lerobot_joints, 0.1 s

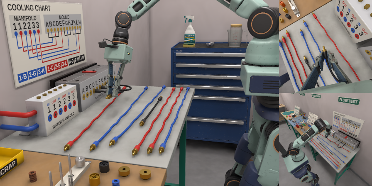R joints 28 51 46 95 -23 39 -55, 581 135 115, 8 35 -93, 97 -24 -1, 16. Torso joints 433. Base. Camera 185 1081 398, 28 -92 -28, -96 -28 -3
{"j1.pos": 27.5, "j2.pos": 51.4, "j3.pos": 46.1, "j4.pos": 95.1, "j5.pos": -22.8, "j6.pos": 39.5, "j7.pos": -55.2, "grip.pos": 11, "t1.pos": 433.5, "forward.pos": 0.0, "left.pos": 0.0, "turn_left.pos": 0.0}

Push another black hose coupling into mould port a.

{"j1.pos": 23.8, "j2.pos": 49.2, "j3.pos": 40.6, "j4.pos": 94.6, "j5.pos": -20.6, "j6.pos": 33.9, "j7.pos": -43.3, "grip.pos": 0, "t1.pos": 433.5, "forward.pos": 0.1, "left.pos": 0.0, "turn_left.pos": 0.0}
